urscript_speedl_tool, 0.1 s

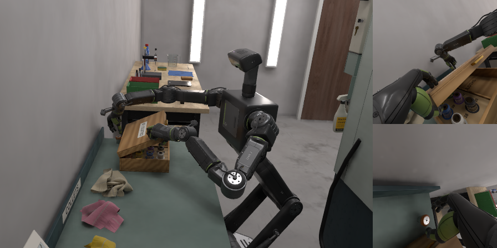R -342 717 1751, 26 96 9, -69 12 71, 47, tips 15 16 124, 23 78 126, 6 78 125, -10 41 66, -22 39 59. L -102 628 1459, -36 79 50, 76 55 -33, 48, tips 12 -15 124, 24 -77 125, 7 -78 125, -10 -42 59, -21 -40 54. Base. Camera 792, 2 35 94, 100 -7 0

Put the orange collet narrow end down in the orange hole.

speedl(in_tool([0.008, 0.001, 0.070, 0.00, 0.00, 0.00]), a=5) # right
rq_move(129) # right
set_thumb([0.000, 0.000, 0.000]) # right
set_index([0.000, 0.000, 0.000]) # right
set_middle([0.000, 0.000, 0.000]) # right
set_ring([0.000, 0.000, 0.000]) # right
set_little([0.000, 0.000, 0.000]) # right
speedl(in_tool([0.000, 0.000, 0.000, 0.00, 0.00, 0.00]), a=5) # left
rq_move(169) # left
set_thumb([0.000, 0.000, 0.000]) # left
set_index([0.000, 0.000, 0.000]) # left
set_middle([0.000, 0.000, 0.000]) # left
set_ring([0.000, 0.000, 0.000]) # left
set_little([0.000, 0.000, 0.000]) # left
set_base([0.000, 0.000, 0.00])
